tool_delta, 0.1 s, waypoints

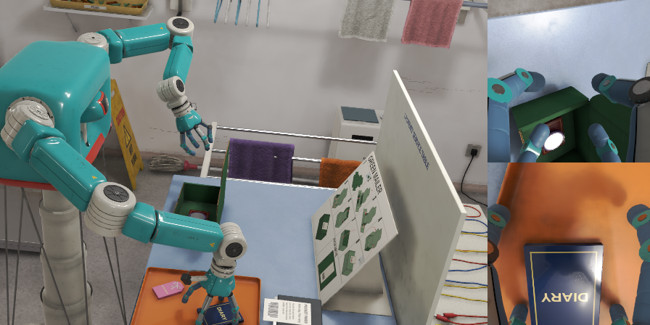R 8 1061 1118, -16 98 -7, 38 13 91, 126, tips 0 -70 123, 70 0 123, 0 70 123, -70 0 123. L -58 923 1729, 50 86 -7, 72 -37 59, 58, tips 0 36 123, 36 0 123, 0 -36 123, -36 0 123. Base. Camera 1087, 4 49 87, 100 -9 0

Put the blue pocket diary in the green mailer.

R484514500496494498500t500500500i500500500m500500500r500500500 L500500500500500500501t500500500i500500500m500499500r500500500 B500500500
